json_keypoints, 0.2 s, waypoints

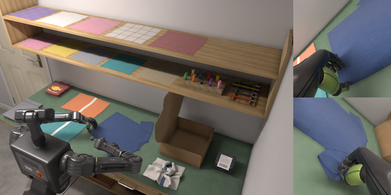R 414 -167 16, 0 0 -100, 98 -21 0, 0, tips 14 52 119, 18 58 126, 3 57 124, -12 52 122, -28 54 109. L 549 108 28, 2 -2 -100, -98 21 -3, 38, tips 15 -20 124, 21 -73 126, 4 -73 125, -13 -73 121, -27 -76 110. Base. Camera -563 -939 1384, 73 37 -58, 46 -89 0
{"right": {"points": [414.1, -166.1, 135.8, 404.0, -164.5, 15.9, 423.6, -168.6, 15.8], "thumb": [14.0, 51.7, 118.7], "index": [17.7, 58.0, 125.6], "middle": [3.4, 56.7, 124.3], "ring": [-12.4, 52.2, 121.8], "little": [-28.0, 54.3, 109.4]}, "left": {"points": [545.6, 110.0, 147.9, 520.4, 113.9, 27.2, 576.7, 101.7, 28.8], "thumb": [14.8, -20.5, 124.3], "index": [21.3, -73.1, 125.5], "middle": [3.9, -73.2, 125.1], "ring": [-12.8, -73.5, 121.2], "little": [-27.2, -76.1, 109.6]}, "base": [0.0, 0.0, 0.000]}

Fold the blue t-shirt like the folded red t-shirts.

{"right": {"points": [414.1, -167.2, 133.5, 403.5, -165.8, 13.6, 423.1, -170.1, 13.4], "thumb": [19.0, 70.8, 107.6], "index": [19.8, 37.0, 116.5], "middle": [4.6, 48.8, 121.0], "ring": [-12.4, 52.5, 121.8], "little": [-27.9, 54.2, 109.5]}, "left": {"points": [545.4, 109.8, 146.3, 520.1, 113.8, 25.6, 576.4, 101.6, 27.1], "thumb": [14.6, -20.5, 124.3], "index": [21.2, -73.0, 125.3], "middle": [3.9, -73.3, 125.1], "ring": [-12.6, -73.2, 121.4], "little": [-27.2, -76.2, 109.6]}, "base": [0.1, -0.1, 0.000]}
